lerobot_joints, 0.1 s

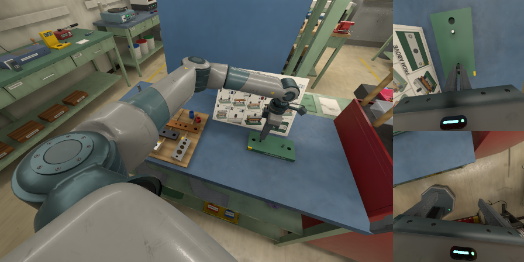R joints 67 54 -49 134 -85 115 -104, 439 -284 233, 0 0 -100, 0 -100 0, 128. L joints 83 25 -94 81 -95 82 -11, 684 127 69, 0 0 -100, -92 -38 0, 9. Torso joints 739. Base. Head 42 48. Camera 114 51 642, 49 45 -75, 67 -74 0
{"right_j1.pos": 66.9, "right_j2.pos": 53.5, "right_j3.pos": -48.7, "right_j4.pos": 133.6, "right_j5.pos": -84.7, "right_j6.pos": 115.3, "right_j7.pos": -103.7, "right_grip.pos": 100, "left_j1.pos": 82.9, "left_j2.pos": 24.5, "left_j3.pos": -94.3, "left_j4.pos": 80.5, "left_j5.pos": -95.3, "left_j6.pos": 81.7, "left_j7.pos": -11.0, "left_grip.pos": 7, "t1.pos": 738.8, "forward.pos": 0.0, "left.pos": 0.0, "turn_left.pos": 0.0, "pan.pos": 42.1, "tilt.pos": 48.4}

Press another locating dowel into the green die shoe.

{"right_j1.pos": 66.9, "right_j2.pos": 53.5, "right_j3.pos": -48.7, "right_j4.pos": 133.6, "right_j5.pos": -84.7, "right_j6.pos": 115.3, "right_j7.pos": -103.7, "right_grip.pos": 100, "left_j1.pos": 82.3, "left_j2.pos": 24.4, "left_j3.pos": -94.5, "left_j4.pos": 80.1, "left_j5.pos": -95.6, "left_j6.pos": 81.2, "left_j7.pos": -11.2, "left_grip.pos": 0, "t1.pos": 738.8, "forward.pos": 0.0, "left.pos": 0.0, "turn_left.pos": 0.0, "pan.pos": 42.0, "tilt.pos": 48.4}
